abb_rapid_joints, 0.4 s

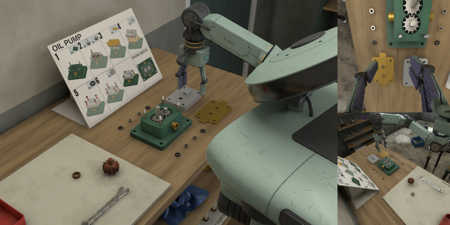R joints 77 110 -71 88 -69 108 -85, 664 -246 135, 0 0 -100, 98 22 0, 68. Torso joints 582. Base. Camera -154 598 848, 61 -55 -57, -67 -75 1
MoveAbsJ [77.4,110.5,-71.2,88.3,-68.9,108.0,-84.9], vmax, fine, tool0;
g_MoveTo 68.3;
Set_torso [581.6];
Set_base [0.0,0.0,0.0];

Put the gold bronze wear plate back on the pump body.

MoveAbsJ [83.2,107.3,-73.9,84.4,-73.5,106.9,-96.5], vmax, fine, tool0;
g_MoveTo 103.7;
Set_base [-0.1,0.0,0.0];
